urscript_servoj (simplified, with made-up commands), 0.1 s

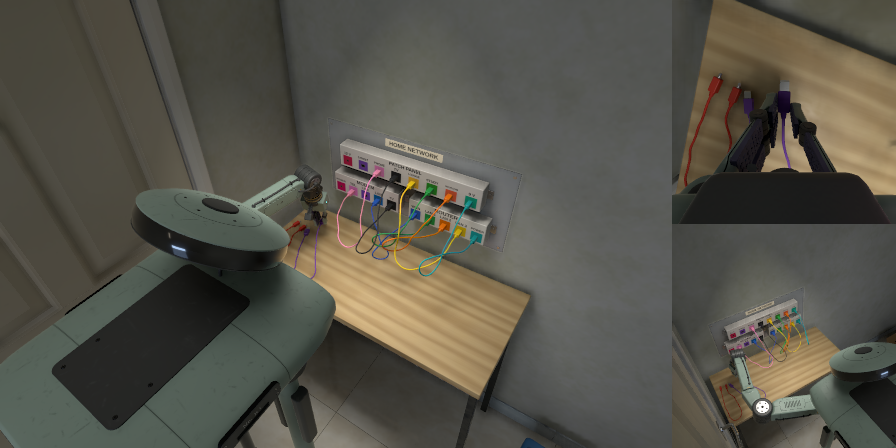R joints -76 95 88 87 -87 -77 -30, 774 333 82, 28 10 -95, 33 -95 0, 16. Torso joints 584. Base. Camera -167 -499 1123, 59 48 -65, 59 -81 -6
servoj([-1.3349, 1.6651, 1.5313, 1.5149, -1.5108, -1.3506, -0.5284])
rq_move(221)
set_torso([0.584])
set_base([0.000, 0.000, 0.0000])

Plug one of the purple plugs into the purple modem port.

servoj([-1.4098, 1.7052, 1.4616, 1.5839, -1.5716, -1.3952, -0.4640])
rq_move(254)
set_torso([0.589])
set_base([0.000, 0.000, -0.0002])
